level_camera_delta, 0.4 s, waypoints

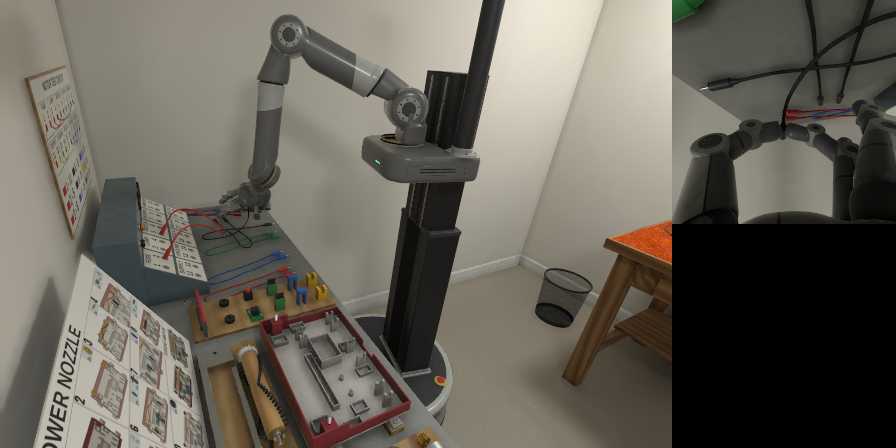R -303 546 1246, -35 73 59, -93 -17 -33, 4, tips 0 -15 159, 30 97 175, 0 12 161, -30 93 177. Base. Camera 609, 3 43 90, 100 -6 0

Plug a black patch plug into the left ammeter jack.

R480451477474509508496t500510494i500498501m500484491r500501500 B499500500
